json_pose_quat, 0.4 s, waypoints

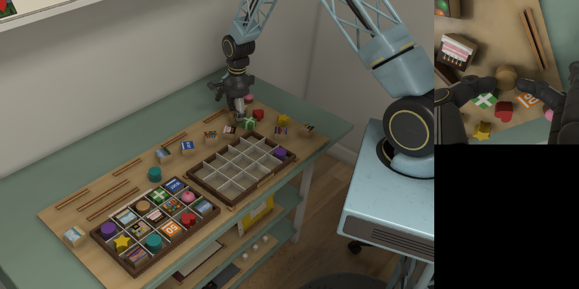R 628 -341 46, 2 -3 -100, 63 -77 4, 31, tips 0 -29 158, 30 107 170, 0 25 161, -30 106 171. Base. Camera 170 917 987, 30 -72 -63, -92 -40 2
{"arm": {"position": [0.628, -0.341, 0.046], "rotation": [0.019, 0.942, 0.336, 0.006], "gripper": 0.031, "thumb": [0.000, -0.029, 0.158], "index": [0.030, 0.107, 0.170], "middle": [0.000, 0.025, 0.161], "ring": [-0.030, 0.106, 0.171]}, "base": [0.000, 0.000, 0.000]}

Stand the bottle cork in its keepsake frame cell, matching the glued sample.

{"arm": {"position": [0.627, -0.340, 0.062], "gripper": 0.017, "thumb": [0.000, -0.027, 0.157], "index": [0.030, 0.109, 0.169], "middle": [0.000, 0.022, 0.159]}}
